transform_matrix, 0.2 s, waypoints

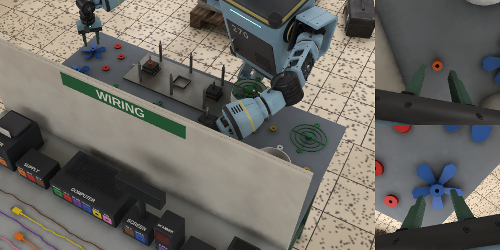R 513 -621 62, 0 0 -100, 91 -41 0, 48. L 634 304 50, 0 0 -100, -100 9 0, 43. Base. Camera 1425 1036 1445, -47 -50 -73, -74 67 1
right matrix: 0.414 0.910 0.000 0.513 0.910 -0.414 0.000 -0.621 0.000 0.000 -1.000 0.062; gripper: 0.048
left matrix: -0.086 -0.996 -0.001 0.634 -0.996 0.086 -0.002 0.304 0.002 0.000 -1.000 0.050; gripper: 0.043
base: 0.000 0.000 0.000

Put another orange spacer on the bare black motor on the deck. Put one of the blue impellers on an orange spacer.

right matrix: 0.406 0.914 0.000 0.513 0.914 -0.406 0.007 -0.620 0.007 -0.002 -1.000 0.030
left matrix: -0.076 -0.997 0.001 0.634 -0.997 0.076 0.000 0.304 0.000 -0.001 -1.000 0.016
